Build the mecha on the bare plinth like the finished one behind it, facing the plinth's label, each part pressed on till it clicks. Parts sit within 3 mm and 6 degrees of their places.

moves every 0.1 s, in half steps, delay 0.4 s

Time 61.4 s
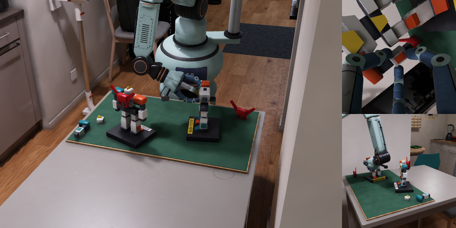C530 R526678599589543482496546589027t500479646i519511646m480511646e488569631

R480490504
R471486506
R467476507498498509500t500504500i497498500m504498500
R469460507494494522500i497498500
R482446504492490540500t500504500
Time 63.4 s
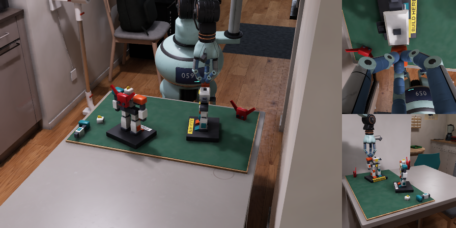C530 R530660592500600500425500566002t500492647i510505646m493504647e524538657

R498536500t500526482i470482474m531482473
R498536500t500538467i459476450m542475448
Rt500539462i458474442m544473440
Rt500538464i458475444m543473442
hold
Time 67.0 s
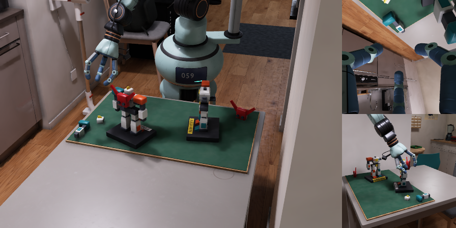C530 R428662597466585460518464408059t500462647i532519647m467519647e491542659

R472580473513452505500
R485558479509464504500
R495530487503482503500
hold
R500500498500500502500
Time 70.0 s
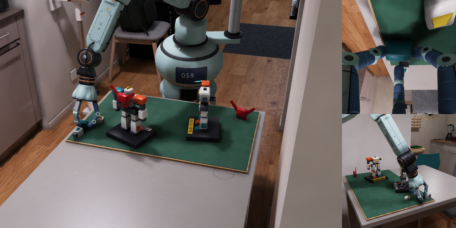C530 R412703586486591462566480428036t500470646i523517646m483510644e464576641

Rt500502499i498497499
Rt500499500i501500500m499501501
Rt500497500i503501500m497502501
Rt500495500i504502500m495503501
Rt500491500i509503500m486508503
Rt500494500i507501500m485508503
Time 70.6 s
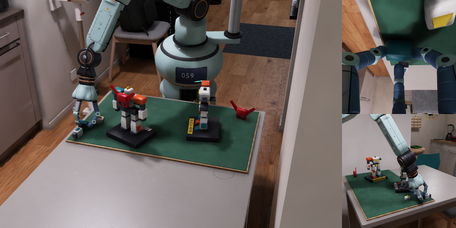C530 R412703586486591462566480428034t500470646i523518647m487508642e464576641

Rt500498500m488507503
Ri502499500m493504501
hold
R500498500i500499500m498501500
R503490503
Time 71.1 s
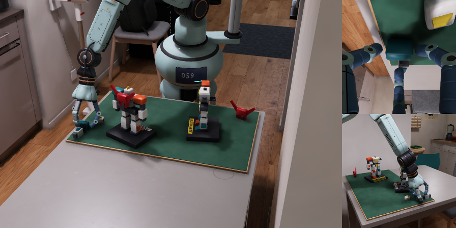C530 R412703586486591462566480428055t500461647i532520647m473516646e464576641

R504482507
R504472511
R505470513
R502474512
R502480510
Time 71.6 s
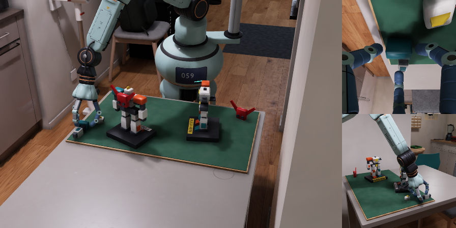C530 R412701587486591462566480428059t500462647i532519647m468518646e464575642

R503488505
hold
hold
hold
R497510495500502500500
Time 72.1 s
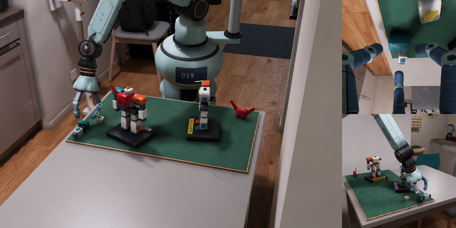C530 R413695590486591462566480428059t500462647i532519647m468518646e466569645

R494518491500504500500
R493524487500506500500
R493526487
R496526489500502500500
R496522491
R497516495
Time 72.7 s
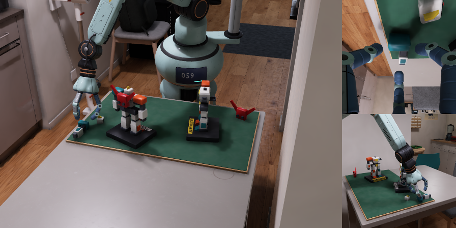C530 R413696589486591462565480427059t500462647i532519647m468518646e466571644

R497508497t500506500i496497500m504498500
Rt500510500
Rt500505500i496497500
Rt500505500i495498500m504498500
Rt500501500i499500500
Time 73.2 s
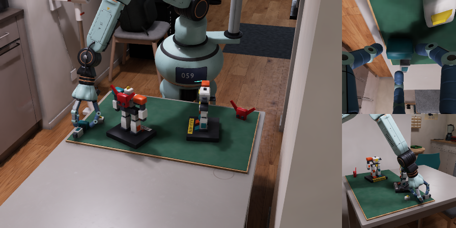C530 R412702586485591462564480426059t500462647i532519647m468518646e464576641

Rm503498501
Rt500503499i496497499m502499500
Rt500506498i491494497m505497498
Rt500509497i487491495m509495496
Rt500509497
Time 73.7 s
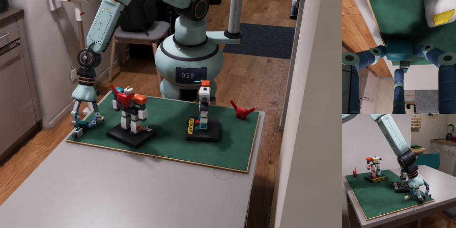C530 R411703586485591462564480426046t500470647i528517647m474516646e464576641

Rt500510497i489491496
Ri491490496m503498499
Ri492489496
Ri493488497
hold
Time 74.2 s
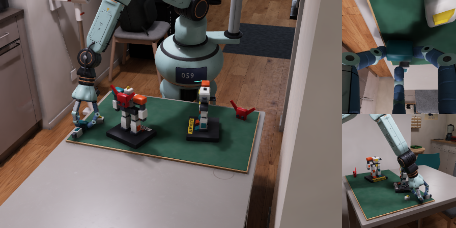C530 R411703586485591462564480426038t500471646i525517646m481511644e464576641

R502494500500502500500
R506468499497504497500
R510436498496506493500i491487495
R520406496493514487500
R531390493490522480500
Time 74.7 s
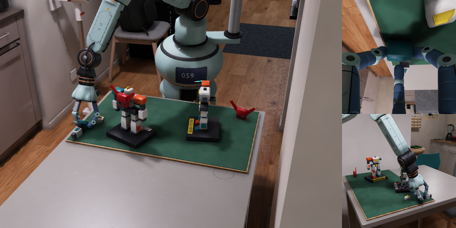C530 R411703586485591462563480425035t500472646i525518647m484509643e464576641

R539382492488526472500
R541382493487528468500
R541382491486530464500
R543382491487532460500i492487496
R547382488489534457500
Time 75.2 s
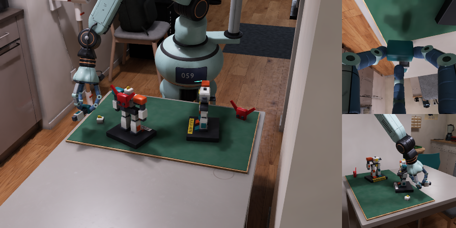C530 R417681585490590458550468420035t500472646i525517646m484509643e470563646

R552388487490534455500
R568398483492534453500
R584414482492534451500
R603438476493534448500
R613464474497534447500
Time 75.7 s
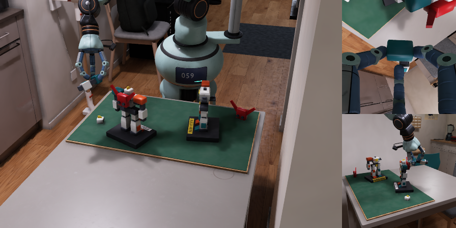C530 R429649582507586449510448415035t500472646i526517647m484509643e481548657

R619486473501532447500
R621504472500530445500
R617526473502528444500
R613548474504526444500
R599570477507524447500
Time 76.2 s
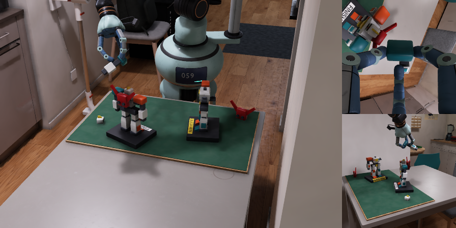C530 R456632576525576440458452423036t500472646i526517647m484509643e493539664

R588590481509524447500
R574606484510520449500
R563614487510518451500i493487496
R557618488510516453500
R551616491510514459500
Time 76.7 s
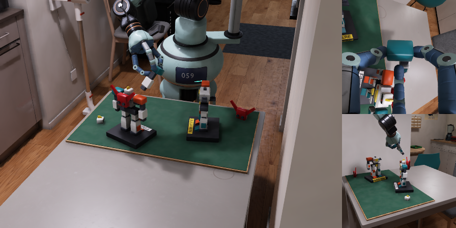C530 R486643569543562434424485437035t500472646i526517647m484509643e497540659

R548610496511510465500
R543602501510508469500
R530580506508506478500
R521558510505504485500
R512532508
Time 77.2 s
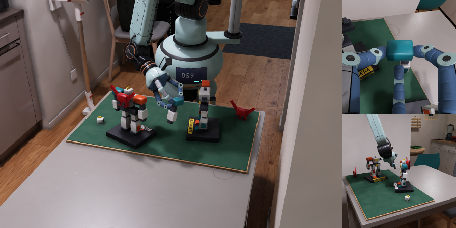C530 R502672566556547432417526450036t500472646i526516647m484509643e489560637

hold
hold
hold
R503500503503504497500
R506504509507508494500
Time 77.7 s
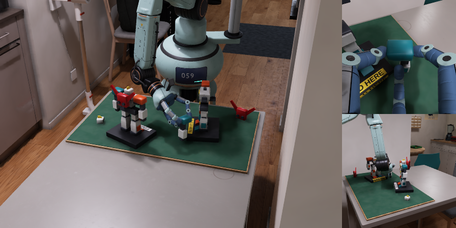C530 R508688567560541432421541455036t500472646i527516647m484509643e485578626

R506506509505506495500
R505508505503504497500
R505510505
R505510505
R502508502
R500508500t500507498i493492497
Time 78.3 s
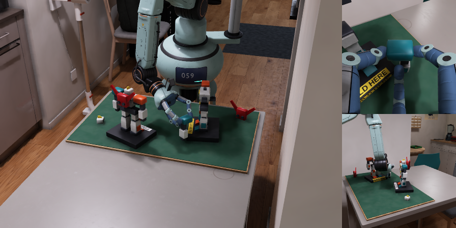C530 R509689568559542431420544459036t500472646i527516647m484509643e486578626

Rt500502499i497497499
R500502500t500499500i501501500m499501500
Rt500497500i502501500m497502500
Rt500495500i504502500m495503501
Rt500491500i507503500m488507503
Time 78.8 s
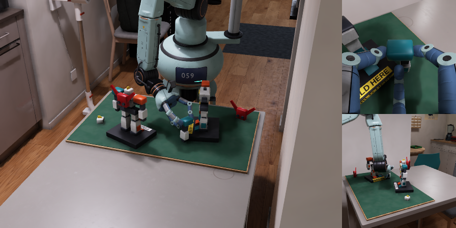C530 R510691569558542431420545460036t500472646i527516647m484509643e486579625

Rt500494500i505502500m488507503
Ri501500500m490506502
Rm494503501
hold
hold
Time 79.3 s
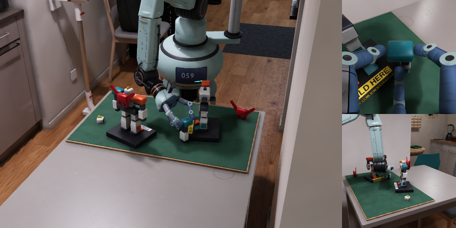C530 R510691569558542431420545460048t500466647i531519647m479513644e486580625

hold
hold
hold
hold
hold
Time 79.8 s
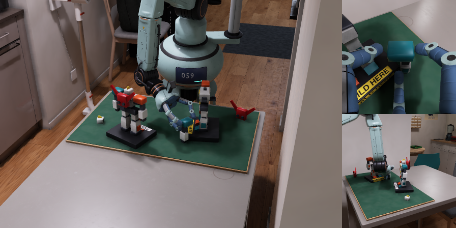C530 R510691569558542431420545460058t500462647i532519647m468518646e486580625

hold
hold
R487480517503504503500
R474460532508510509500
R469446539518524525500
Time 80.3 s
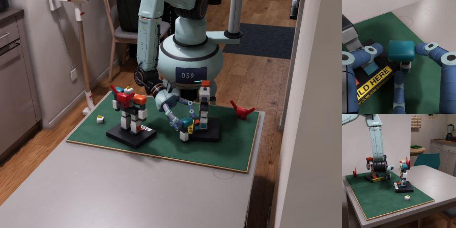C530 R510691569558542431420545460058t500462647i532519647m468518646e486580625

R475444536529538541500t500505500i495497500m504498501
R483436528535544548500
R492432518536544543500t500505500i495497500m504498500
R502434500534538536500t500505499i493496498m507496498
R518442480534528527500t500516494i480488491m520488491
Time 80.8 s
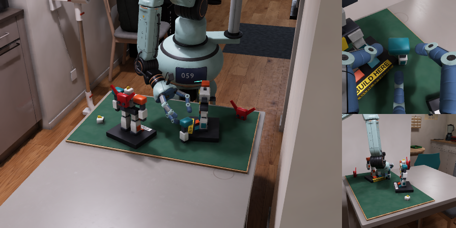C530 R505685574548551429413540470058t500462647i532519647m468518646e488567631

R531454461538510527500t500501500i501500500m500499500
R539470451543494528500t500496502i506503502m495503502
R536496447546498517500
R531524455551514501500
R520544469549528490500t500499500
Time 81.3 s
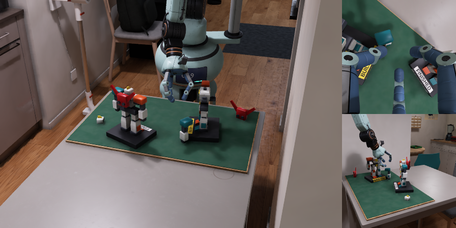C530 R502669577500581442401508511035t500473645i521512645m478513644e513541652

R511552483543536481500
R503548493532532479500
R502538498523522483500
R500522500512512489500
hold
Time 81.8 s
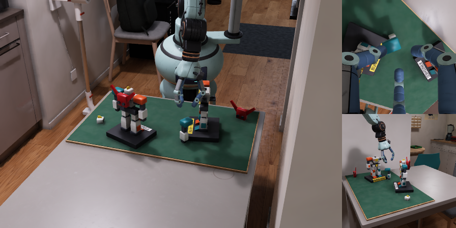C530 R510671566490598482402493519045t500469647i527515646m474515646e519549640

R500500500500500500500
hold
R500502500
R498510500498498500500
R496518501496498501500
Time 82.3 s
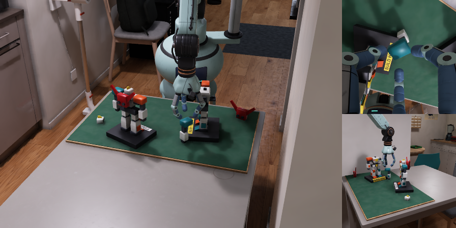C530 R511679565501600501407501536045t500469647i527515646m474515646e516559631

R496526501497498503500
R498530500
R498528500
R498522500
R500516500
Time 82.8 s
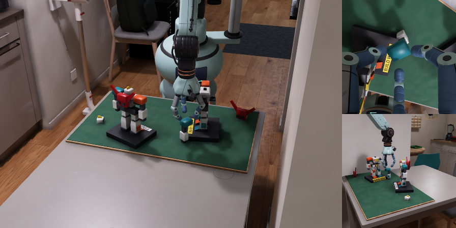C530 R511681565501600500406500535045t500469647i527515646m474515646e516560630

R500510500t500505500i496498500m504498500
hold
R500500500t500505500i496498500m504498500
Rt500505500i496498500m504498500
Rt500505500i496498500m504498500
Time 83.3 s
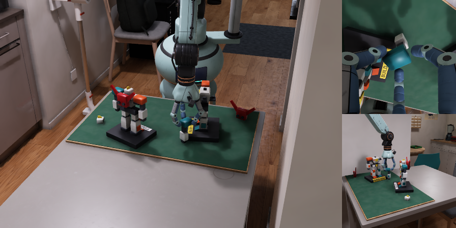C530 R511688566499600499406500534045t500469647i527515646m474515646e516563627

Rt500501500i496498500m500499500
Rt500502499i498499499m502498499
Rt500505498i494496497m507495497
Rt500509497i491495496m511494496
Rm510494496
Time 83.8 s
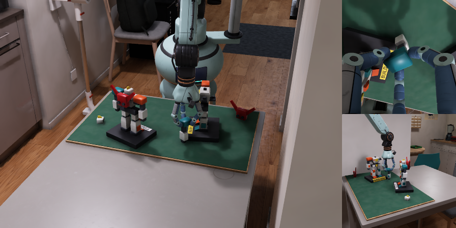C530 R511688565499600499406500534034t500475647i522513647m478513647e516564627

hold
hold
R495474497500494500500
R492444491500488500500
R494416489500470502500
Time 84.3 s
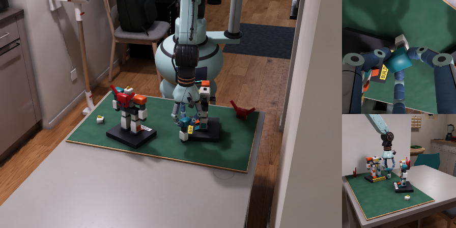C530 R511688565499600499406500534031t500477647i520512646m479513646e516564627

R502406489502452502500
R523406495502440502500
R547418502502436502500t500508496i491495496m511493495
R568444510504440501500
R573474517504452501500
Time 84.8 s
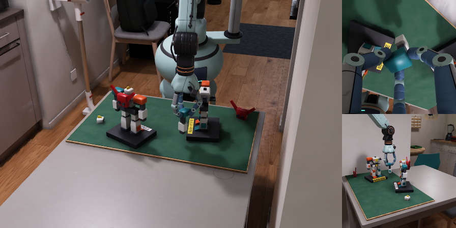C530 R509675564499600499402499518031t500477647i520512646m479513646e516559631

R561496518502466502500t500508497m510492495
R540508514502478500500
R518508508
hold
hold
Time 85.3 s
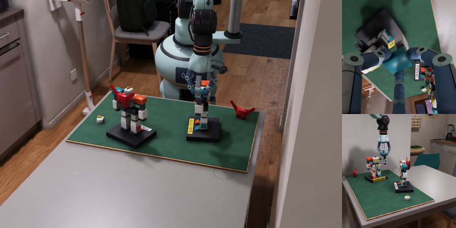C530 R522660565498600501405498470031t500477646i520512646m479513646e522551639

R500500500500500500500
hold
R498502502
R495504507500498500500
R495508507
R497512505
R498514502
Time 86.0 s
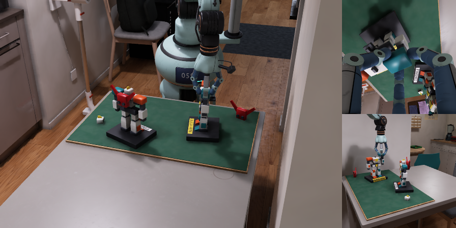C530 R528661567497600501408498460031t500477646i520512646m479512646e524550639

R498512500
R500510500498500500500
R500510500
hold
R500502500
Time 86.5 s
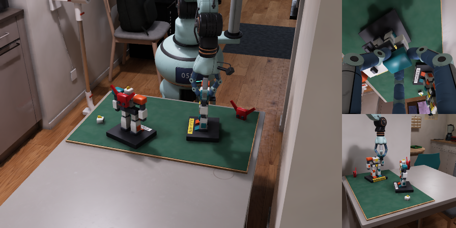C530 R527663569497600501409498460031t500477646i520512646m479512646e524551639

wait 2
Rt500504499i496497499m505496498
Rt500499500i499500500m501500500
Rt500498500i502501500m498501500
Rt500496500i503502500m496502500
Rt500494500i505503500m495503500
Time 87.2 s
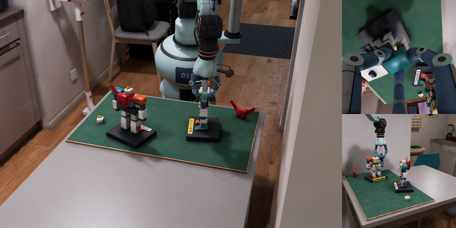C530 R527665569497600500409498460031t500477646i520511646m479512646e524551639

Ri505503500m496502500
hold
hold
R500494500
R500484500
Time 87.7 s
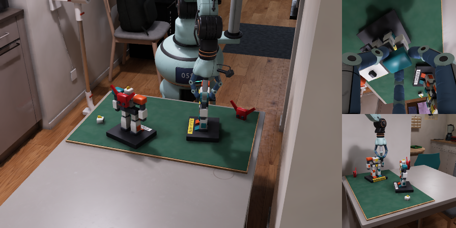C530 R527665569497600500409498460039t500472647i523513646m476514646e524551639

R500474500t500505500i496498500m504497500
R500472500
R500476502t500505500m504497500
R501484506t500505500i496498500m504498500
R501490506500500498500t500505500m504498500
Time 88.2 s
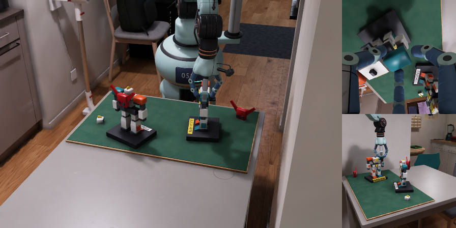C530 R527664569497600500409498460046t500469647i527515646m473516647e524550639

R500496508t500505500i496498500m504498500
R500500508t500505500i496498500m504498500
R500502508502500498500t500505500i496498500m504498500
R502502508t500505500i496498500m504498500
R502502508t500505500i496498500m504497500
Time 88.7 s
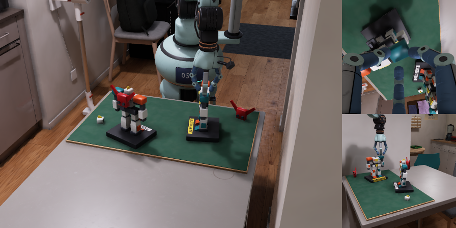C530 R527658569498600500409498460032t500477647i521512646m479512647e524548642

R502500508500500498500t500505500i496498500m504497500
R500500508t500505500i496498500m505497500
R500502508t500505500i496498500m505498500
Rt500505500i496497500m505498500
R500502500t500505500i496497500m505497500
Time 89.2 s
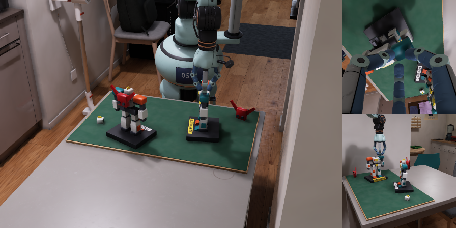C530 R527658572499600501408499460018t500485647i516510646m484509647e524547643

R500504500t500505500i496497500m505497500
R500508500i496498500m505497500
R500512500i496497500
R500518500i495497500m504497499
R500522500t500504498i496498498m504496497
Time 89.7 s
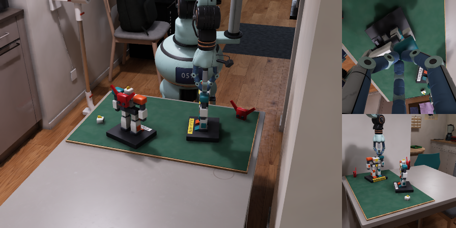C530 R527659573500600500408500460004t500492647i511506647m491505647e523546644

R502528502t500520488i477487482m524485482
R502534502t500534473i462478459m539476458
R500536500t500541461i456475441m544473439
Rt500539462i457475442m543472440
Rt500538463i457475443m542472442
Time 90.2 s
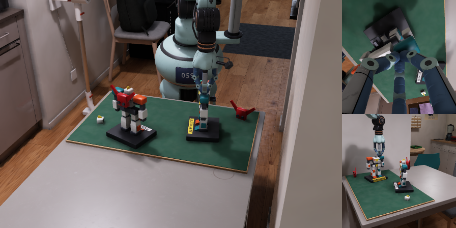C530 R527660573500600500408500460000t500494648i508504648m494505648e523547643

Rt500538464
R500532502
hold
R500516502t500532472i461477455m538474454
R500496502502500500500t500512492i481489486m518486486
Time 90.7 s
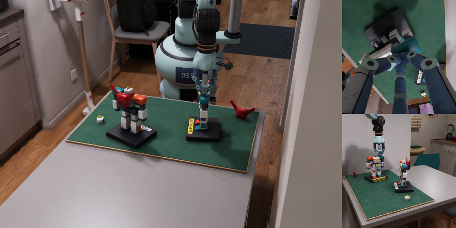C530 R527661573500600499408500460000t500497645i506504645m497505645e524547643

R501474506t500499500i497498499m501496499
R501456512t500517489i476487482m522485482
R502466528t500533473i462478458m537477458
R506492546t500539463i457476442m542474442
R505512544i457476443
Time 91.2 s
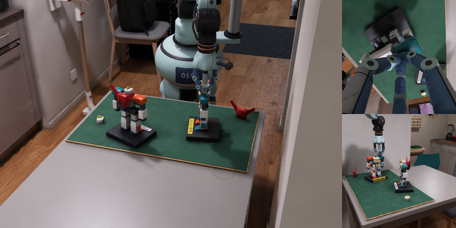C530 R527661573500600500408500460000t500496645i506504646m496505645e524547643

R504524528m540474444
R501526514t500537465
R499524506t500536466i458477445m539474445
R500524502t500531472i461479455m536476455
R500524500t500527478i465482464m532479464
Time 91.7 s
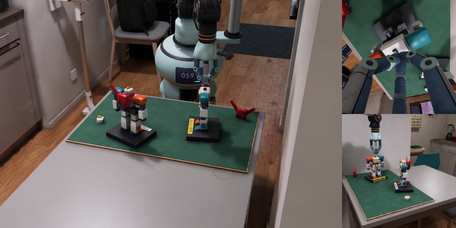C530 R528656581500600500408500460000t500496645i506503645m497505645e524541651

R500530500t500522483i471486473m527483473
R500536500t500516488i477490482m520487482
R500536500t500510492i484494490m513491489
Rt500506496i490497495m507493495
Rt500503499i495500500m503496500
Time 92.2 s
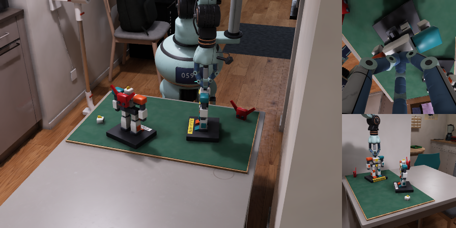C530 R529660583500600499408500460000t500496645i507502645m497505645e524542650

Rt500503500m503496501
Rt500504500i495499501
R502516502t500503499i496500501m501497501
R502490502t500498501i501503503m496500503
R509462504502492500500t500483501i514510503m483508503
R521436510500482500500t500469501i525516502m472514502
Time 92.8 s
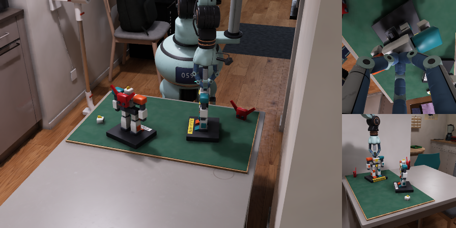C530 R528661583500600499408499460000t500493645i507502642m497505642e524542649

R549452528500462500500t500472500i525515501m474514501
R579492545500440500500t500483500
R588526549500428500500
R583540546502426500500
R577548543502426500500
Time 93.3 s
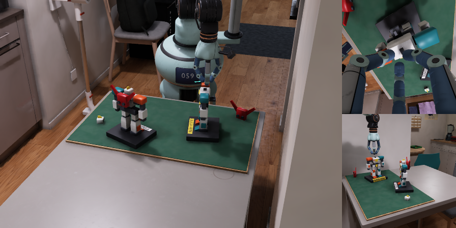C530 R531654584500600500411500454026t500477647i518510646m483511646e524539654

R570552540500426500500
R566562539500424498500
R560572534502424498500
R549582526500432500500
R535588519500438500500
